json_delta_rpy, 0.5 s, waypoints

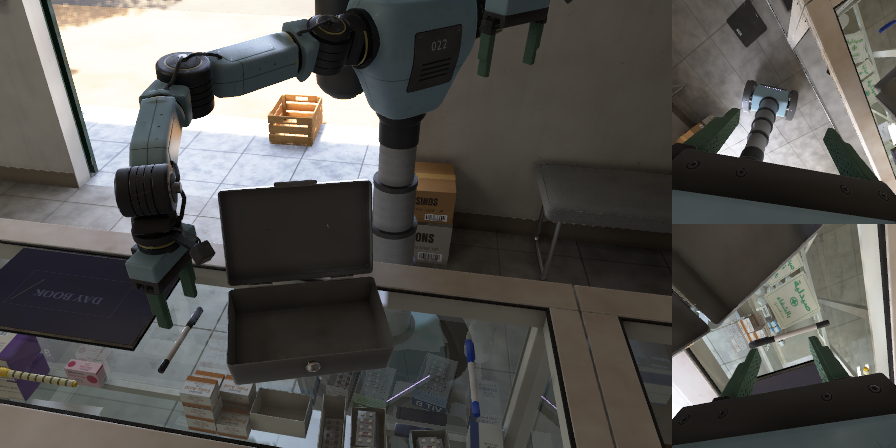R 314 -715 1069, 3 3 -100, 61 -79 0, 63. L 350 -67 1344, 0 0 -100, 0 -100 0, 110. Camera 977 -870 1660, -68 47 -57, 57 82 0

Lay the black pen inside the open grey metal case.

{"right": {"position": {"x": 0.4, "y": 0.3, "z": -13.9}, "rotation": {"roll": -0.1, "pitch": 0.9, "yaw": -25.0}, "grip": 0.47}, "left": {"position": {"x": 0.3, "y": 0.0, "z": 0.0}}}
